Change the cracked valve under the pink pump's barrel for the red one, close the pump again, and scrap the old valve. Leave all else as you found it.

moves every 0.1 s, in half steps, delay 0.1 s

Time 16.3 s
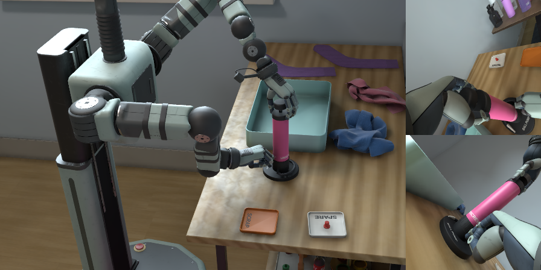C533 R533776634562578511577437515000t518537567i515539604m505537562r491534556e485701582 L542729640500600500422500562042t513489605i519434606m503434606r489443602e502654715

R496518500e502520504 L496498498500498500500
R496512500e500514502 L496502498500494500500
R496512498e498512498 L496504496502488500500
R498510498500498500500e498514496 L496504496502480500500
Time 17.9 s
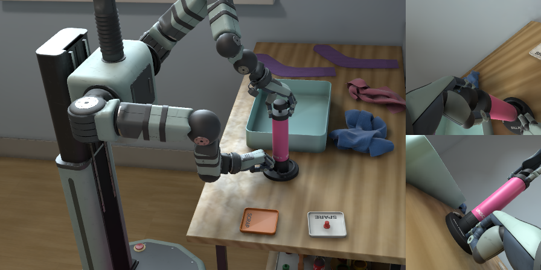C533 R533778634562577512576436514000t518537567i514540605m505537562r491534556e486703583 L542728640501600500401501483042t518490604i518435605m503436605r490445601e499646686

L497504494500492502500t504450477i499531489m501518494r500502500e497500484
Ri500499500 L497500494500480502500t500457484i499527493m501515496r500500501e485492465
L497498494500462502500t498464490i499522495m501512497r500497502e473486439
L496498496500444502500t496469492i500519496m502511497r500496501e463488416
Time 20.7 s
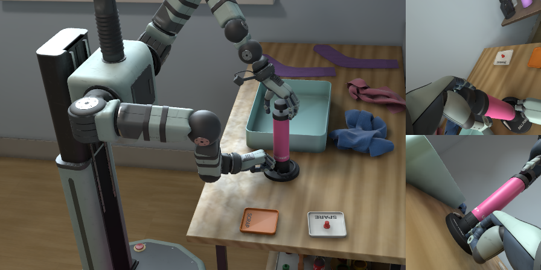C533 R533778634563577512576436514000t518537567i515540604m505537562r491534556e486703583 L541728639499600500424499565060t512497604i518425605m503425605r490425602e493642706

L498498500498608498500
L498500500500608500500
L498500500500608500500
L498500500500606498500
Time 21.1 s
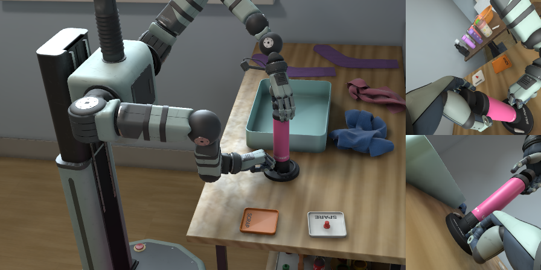C533 R533778634562577512576436514000t518537567i515539604m505537562r491534556e486703583 L540728639499600500502500600060t512497604i518425605m503425605r490425602e500649710

L498500502500606498500
L498502502500606500500
L498502500500608500500
L498502500502606500500
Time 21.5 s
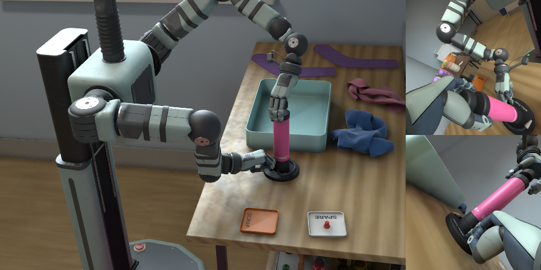C533 R533778634562577512576436514000t518537567i515539604m505537562r491534556e486703583 L541729640500600499572500570060t512497604i518425605m503425605r490425602e507655696

L498500502502608500500
L500500502500606500500
L500500502500604500500t500496500i500504500m500503500r500504500e503532416
Ri501495497 L500500502502604500500t500494500i500506500m500505500r500505500
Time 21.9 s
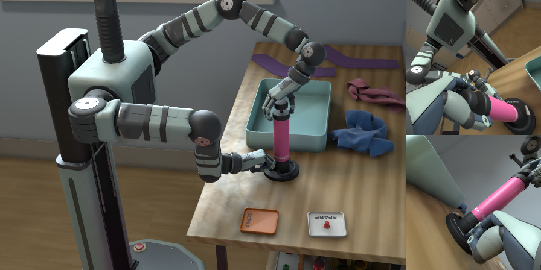C533 R533778634562577512576436514000t518537567i515539604m505537562r491534556e486703583 L541729640500600499600500507060t512497604i518425605m503425605r490425602e510662677

L500500500500598500500m500505500r500505500
L500500500500586500500t500499500i500505500m500505500r500505500
L498500502500562500500i500505500m500505500r500505500
Ri501495498 L498500502500528500500i500505500m500505500r500505500
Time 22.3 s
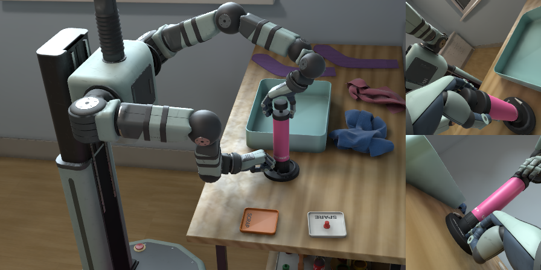C533 R533778634562577512576436514000t518537567i515539604m505537562r491534556e486703583 L542728640500600500582500443050t513493604i518432605m503430605r490431602e507665665

Ri501496498 Li500505500m500505500r500505500
Ri501496498 Li500499500m500505500r500505500
Ri500497498 L498500500i500499500m500503500r500505500
Ri500497498 Lt500492500i500503500m500501499
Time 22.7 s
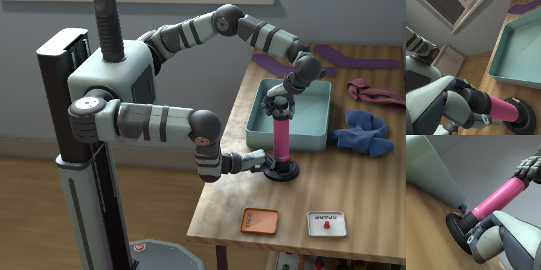C533 R533778634563577512576436514000t518537567i515540604m505537562r491534556e486703583 L542728640500600500578500438048t513495604i518433605m503435606r490438602e507665665

Ri500498498 Lt501485499i500508499m500503499
Ri500498499 L500502500t501480498i500511498m500505498
Ri500499499
Ri500499499 Lt501481498i500511499m500507499r500502500
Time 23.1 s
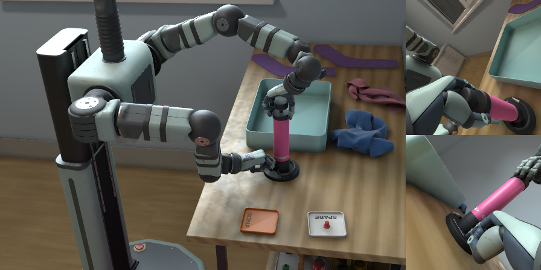C533 R533778634562577512576436514000t518537567i514541605m505537562r491534556e486703583 L542728640500600500579500438045t513492604i518434605m503435605r490441602e507665665

Ri500500499
Ri500500499
Ri500500499 L500500502500498500500i499511498
Ri500500499 L500500500500486500500
Ri500500499 L502500500500468500500
Ri500501499 L500498500500436500500
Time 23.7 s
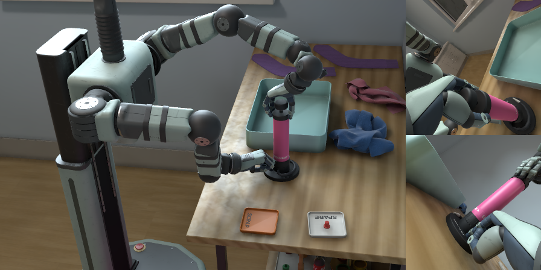C533 R533778634562577512576436514000t518537567i514542605m505537562r491534556e486703583 L542728640500600500588500452045t512491604i518434605m503434606r490441602e508665667

L498498500500406500500
L498498500500394500500
Ri500501499 L498498500500390500500
L496496500500390500500
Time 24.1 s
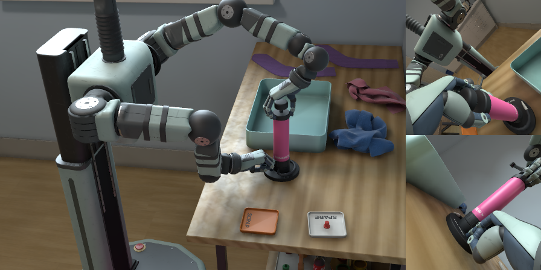C533 R533778634562577512576437514000t518537567i514542605m505537562r491534556e486703583 L542728639500600500599500517045t512491604i518434605m503435606r490441602e510662681

L496496500500390500500
Ri500501500 L496496500500392500500
L496496500500394500500e474470588
L496496498500392500500
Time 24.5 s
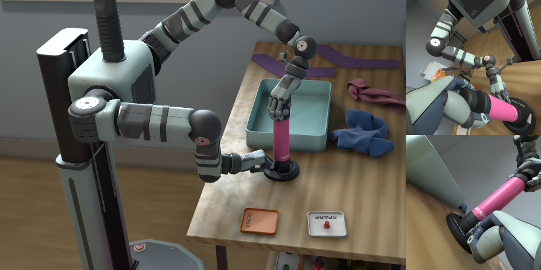C533 R533778634562577512576437514000t518537567i514542605m505537562r491534556e486703583 L541729639500600500548500588045t512492604i517434605m503435606r490441602e506654700

Ri500502500 L498494498500390500500
Ri500502500 L498494498500390500500t504482498r500502500
Ri500502500 L496494498500392500500
Ri499501500 L496496496500392500500
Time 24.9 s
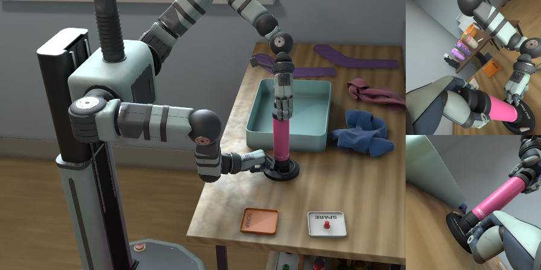C533 R533778634562577512576437515000t518537567i514543605m505537562r491534556e486703583 L541729639499600500480499598045t512492605i517434605m503435606r490442602e498648712

L499496494500392500500e476468480
L499496494500394500500
L499498494500394500500
L499498494502392500500
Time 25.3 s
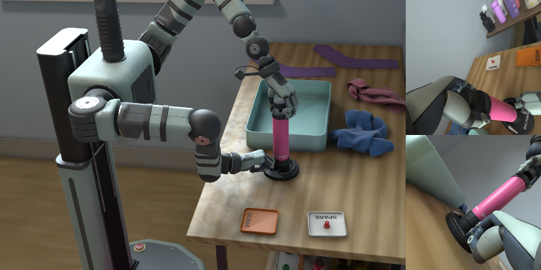C533 R533778634562577512576437515000t518537567i514543605m505537562r491534556e486703583 L542728640499600500416500555045t513492605i517434605m503435606r490442602e493641703

L499500494502392500500
L499500494502392500500
Ri500501500 L499500494502392500500
L498502496500390500500
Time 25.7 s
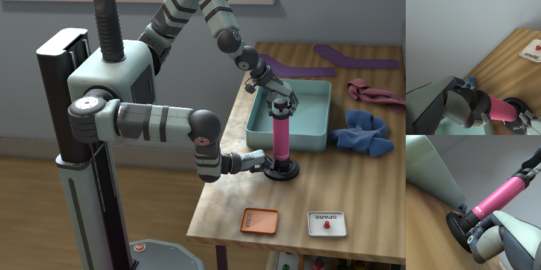C533 R533778634562577512576437515000t518537567i514543605m505537562r491534556e486703583 L543728640500600500402500478045t513492605i517434605m503435606r490442602e488638677

L498502496500392502500
Ri500501499 L498502496502404502500
Ri500500499 L498502496502422502500t502486499i500509499m501506499r500499500
Ri500500499 L497502494500454502500t501495500i500503500m500502500r500499500
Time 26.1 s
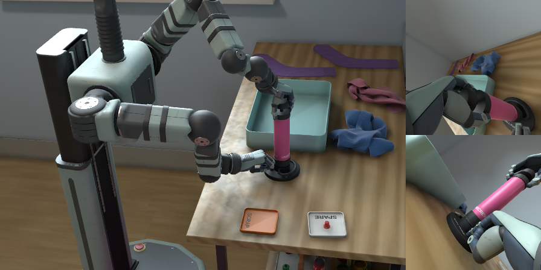C533 R533778634562577512576437514000t518537567i514544606m505537562r491534556e486703583 L543727640500600500439500421045t513492605i517434605m503435606r490442602e489647659

Ri500500499 Lt500501500i500499500m500499500
Ri500499499
Ri500499499 L496502496500506502500t500501500r500499500
Ri500499499 L496502496500526500500t500501500i500499500m500499500
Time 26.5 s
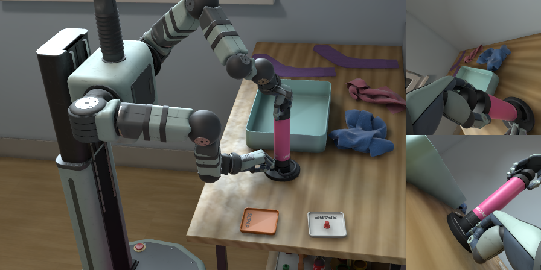C533 R533779634562577512576437514000t518537567i514544606m505537562r491534556e486703583 L543728640500600500442500418049t512493605i517431605m503432606r489440602e489648657

Ri500499499 L496502496500550500500t500503500i500498500m500498500r500497500
Ri500498499 L496500498498576502500t500506500i500494500m500492500r500491500
Ri500498499 L496498498498596502500t500504500i500493500m501491499r500488500
Ri500498499 L494498497498606500500t500502500i500495500r500485500
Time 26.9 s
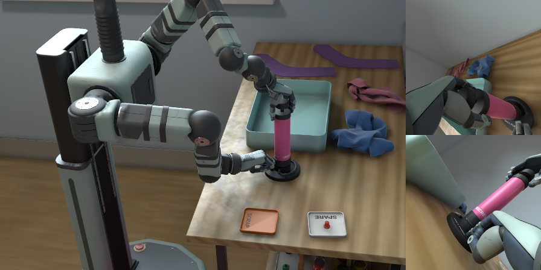C533 R533778634562577512576436514000t518537567i514544606m505537562r491534556e486703583 L542728639500600500406500465060t512497605i517425605m503424606r489431602e488640670

Ri500498499 L496498500500606500500i500499500m501498499r500491500
Ri500498499 L496498500500606500500t500499500m500501500r500496500
Ri500497498 L498498502498604498500m500502500
L498496502498604498500
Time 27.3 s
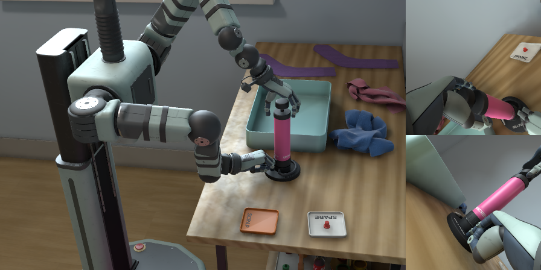C533 R533778634562577512576436514000t518537567i514544606m505537562r491534556e486703583 L542728639500600500408500540060t512497605i517425605m503424605r489424602e490637693

L498496502500606500500
L498498502500606500500
Ri500497498 L498500500500606498500
L498500500500608498500
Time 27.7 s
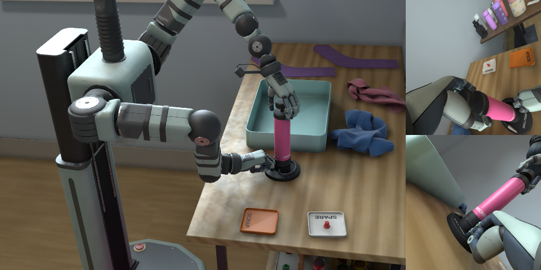C533 R533778634562577512576436514000t518537567i514543605m505537562r491534556e486703583 L541728639500600500453500588059t512497605i517425605m503425605r489424602e495644710

L498500500500610500500
L498500502500608500500
Ri501497498 L496500502500606500500
Ri501497498 L496500500500604500500
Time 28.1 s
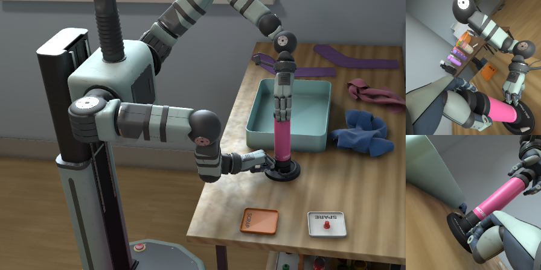C533 R533778634562577512576436514000t518537567i514543605m505537562r491534556e486703583 L541728639500600500539500592059t512497605i517425605m503425605r489424602e502651705

Ri501496498 L498500500500604500500
Ri500496498 L498500502500606500500
L498502502500606500500
L498502502500606500500
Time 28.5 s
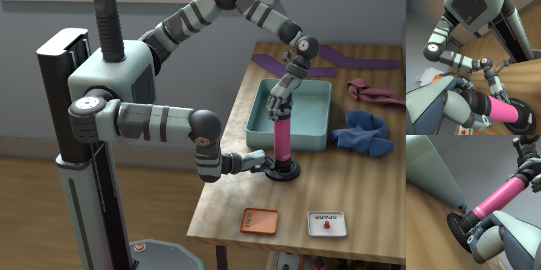C533 R533778634562577512576436514000t518537567i514543605m505537562r491534556e486703583 L542728640500600499588500547059t512497605i517425605m503425605r489424602e509658689

L500500502500606500500t500499500i500501500m500502500r500501500
L500500500500606500500t500496500i500504500m500505500r500504500e499534416
L500500502502602500500i500505500
L498498500502594500500t500496500i500505500m500505500r500505500
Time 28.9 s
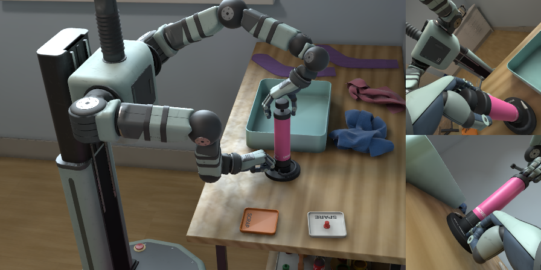C533 R533778634562577512576436514000t518537567i514543605m505537562r491534556e486703583 L542728640500600500593500463053t512494605i517429605m503429605r489428602e509665672

L500500500500576500500t500501500i500505500m500505500r500505500
L498500500500544500500i500505500m500505500r500505500
L498500502i500505500m500505500r500505500
Li500505500m500505500r500505500
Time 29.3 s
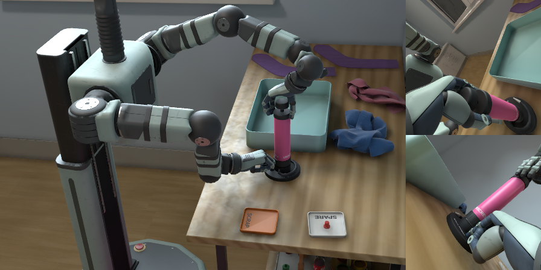C533 R533778634562577512576436514000t518537567i514543605m505537562r491534556e486703583 L542728640500600500579500439049t512495605i517433605m503434605r489433602e507666665

Li501500500m500505500r500505500
Lt500497500i500501500m500501500r500505500
L500500500500492500500t501490500i500505499m500501499
L504500500500478500500t501484499i500509499m500503499
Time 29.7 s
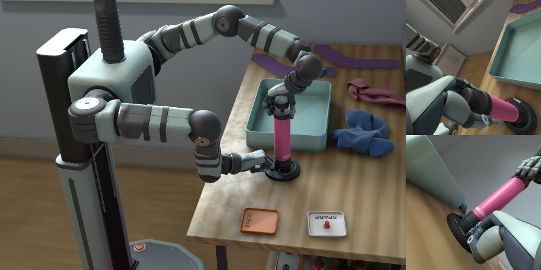C533 R533778634562577512576436514000t518537567i514543605m505537562r491534556e486703583 L542728640500600500582501442046t512493605i518434605m503434605r489439602e507666666

L504500502500452500500t501483499i500510499m500505499
L500498502500420498500t502483498i500512498m500508498r500501500
L498498502500400498500i499513498m500509498r500502500
L498498502500392500500t504484498
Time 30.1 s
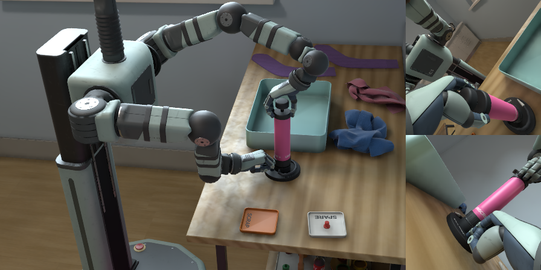C533 R533778634562577512576436514000t518537567i514543605m505537562r491534556e486703583 L543728640500600500599500488045t511491605i518434605m503434605r489440602e510664675

L498496500500392500500
L498496500500390500500
L498496500500390500500
L498496500500390500500
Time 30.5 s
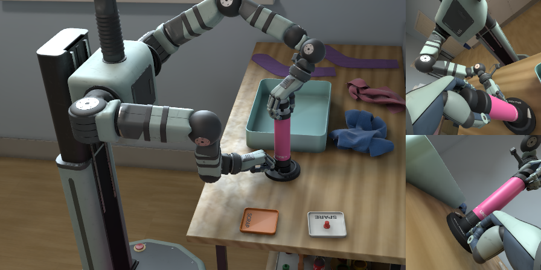C533 R533778634562577512576436514000t518537567i514543605m505537562r491534556e486703583 L542728639500600500579500561045t512492605i517434605m503435605r489441602e508657692

L496494500500392500500
L496494500500392500500e467470581
L496494500500392500500
L498494500500390500500
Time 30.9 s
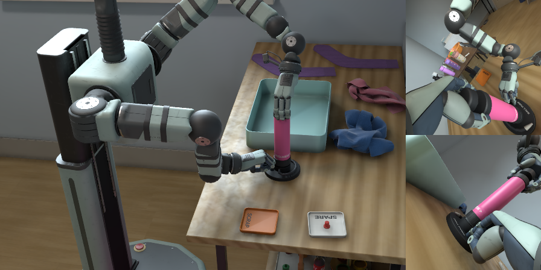C533 R533778634562577512576436514000t518537567i514543605m505537562r491534556e486703583 L542728639499600500503500600045t512492604i517435605m503436605r489441602e502651709

Ri501497498 L496494498500392500500
Ri501497498 L496496496500390500500
Ri501497498 L496496496500390498500
Ri500497498 L499496494500392498500t503482498i500510498m501506499
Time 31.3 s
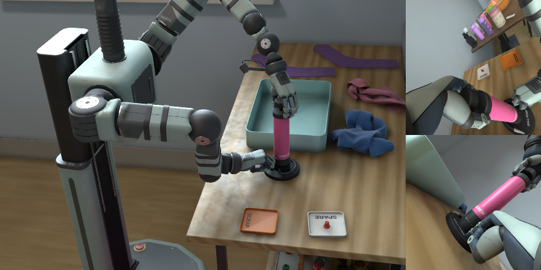C533 R533778634562577512576436515000t518537567i514543605m505537562r491534556e486703583 L542728640499600500438500579045t512493604i517435605m503436605r489441602e495644709

Ri500497498 L499498494500394500500
Ri500497498 L501498494500394500500
L501498494502392500500
L501500494502392500500e487502376
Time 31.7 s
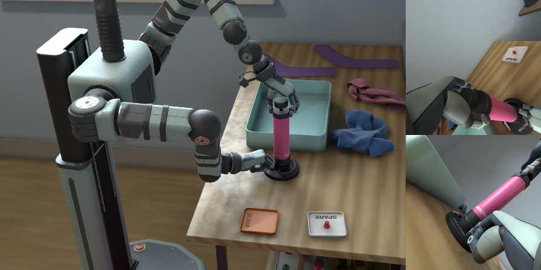C533 R533778634562577512576436514000t518537567i514543605m505537562r491534556e486703583 L543727640499600500401499513045t511493604i518435605m504436605r489441602e489637688

L500500496500392500500
L500502496500392500500
L500502496500398500500
Ri500497498 L501502494500410500500t506482499m500506499
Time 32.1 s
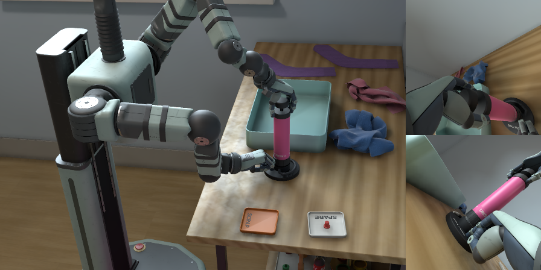C533 R533778634563577512576436514000t518537567i514543605m505537562r491534556e486703583 L544727640500600500420500440045t510493604i518435605m504435605r489441602e489642666

L501502494500438500500t503491500i500505500m500503500
Ri500497498 L500502496500472500500t501500500i500501500m500501500
Lt500501500i500499500m501500500r500499500
L500502496t501501500m501500500
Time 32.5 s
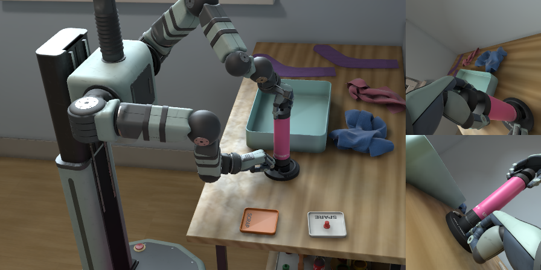C533 R533778634562577512576436514000t518537567i514543605m505537562r491534556e486703583 L544727640500600500440500420047t509494604i518434605m503434606r489440602e489647659

L499502494500514500500t501501500i500499500m500500499r500498500
Ri500497498 L497500494500536500500t501501500i500499500m500500499
Ri500497498 L496498496498562500500t500505500i500495500m500496500r500495500
Ri500497498 L496498498498586500500t501505500i500491500m500491500r501489499
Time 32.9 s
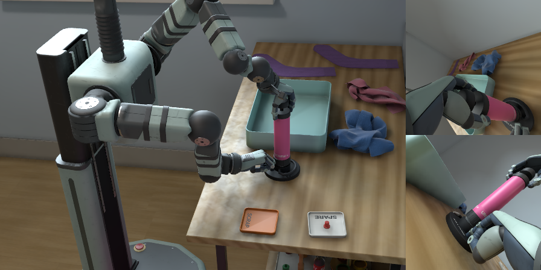C533 R533778634562577512576436514000t518537567i514543605m505537562r491534556e486703583 L544727639500600500417500444054t510496604i518431605m504430605r489436603e488643664

L494498497498600500500t502503500m500491500r501486499
Ri500497498 L494498499498602500500t502499500i500496500m500495500r500489499
L496496500498602500500m500499500r500495500e516490614
L498496502500602498500m500501500
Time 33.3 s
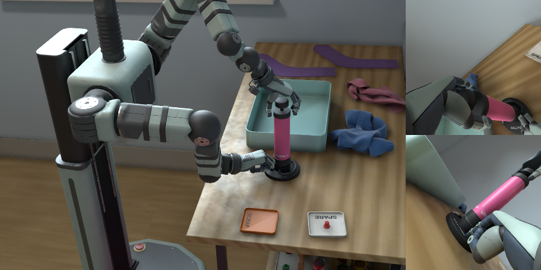C533 R533778634562577512576436514000t518537567i514543605m505537562r491534556e486703583 L543727639499600500401500516060t512497604i518425605m503424605r490424602e489637686

L498498502500602498500
L498498502500602500500m500501500
L496498502500602500500
Ri500497498 L498498502500604498500
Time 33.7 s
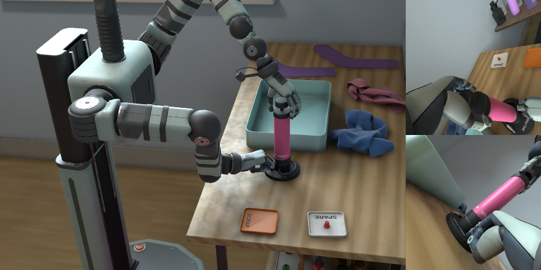C533 R533778634562577512576436514000t518537567i514543605m505537562r491534556e486703583 L542727639499600500431499572060t512497604i518425605m503424605r490424602e494642707

L498498500500606498500e533544537
L498500500500604500500
Ri500497498 L498500500500606500500
Ri500497498 L496500500500604498500
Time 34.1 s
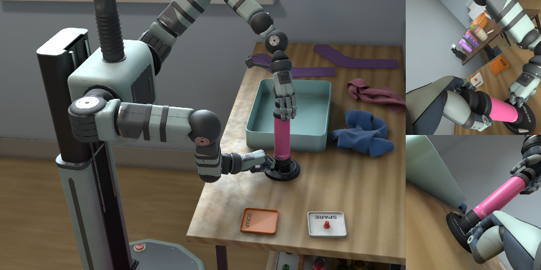C533 R533778634562577512576436514000t518537567i514543605m505537562r491534556e486703583 L542727639500600500511500599059t512497604i518425605m503425605r490424602e500650710

Ri500497498 L496500500500602500500
Ri500497498 L496500502500602500500
Ri500497498 L498502502500604500500
Ri500497498 L498502502500604500500
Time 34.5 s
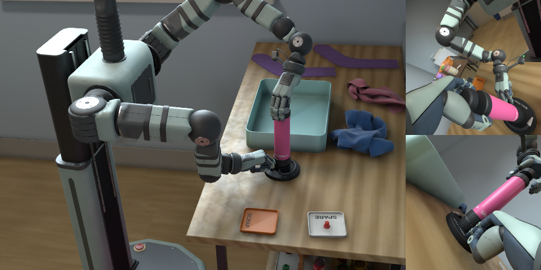C533 R533778634562577512576436514000t518537567i514543605m505537562r491534556e486703583 L542727640500600499576500565059t512497604i518425605m503425605r490424602e507655696

Ri500497498 L498500500502602500500
Ri501497498 L498500502502604500500
Ri501497498 L500500502500602500500t500496500i500503500m500503500r500504500
Ri500498498 L500500502500602500500t500495500i500505500m500505500r500505500
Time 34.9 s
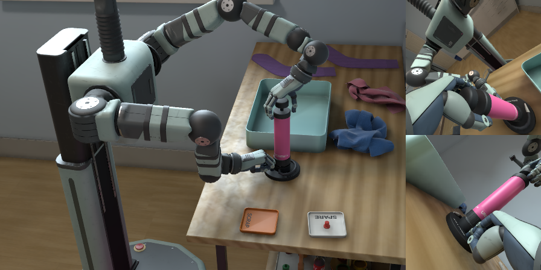C533 R533778634562577512576436514000t518537567i514543605m505537562r491534556e486703583 L543727640500600499600500504058t512496604i518425605m503425605r490425602e510663679

L500500500500596500500t500495500m500505500r500505500
L500500500502584500500t500495500i500505500m500505500r500505500
L500500502502560500500t500495500i500505500m500505500r500505500e488508459
L498500502500526500500i500499500m500502500r500505500
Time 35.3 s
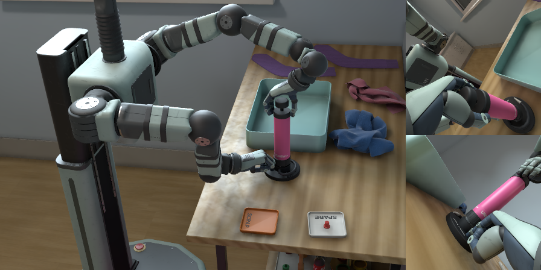C533 R533778634562577512576436514000t518537567i514543605m505537562r491534556e486703583 L543727640500600500585500447048t512490604i518430605m503430605r490431602e508666667

L498500502500506500500t500499500i500501500m500501500r500504500
Ri501497498 Lt500493500i500504500m500502500
Lt501486498i500508499m500504499
Ri501497498 Lt501482497i500510499m500505499
Ri500497498
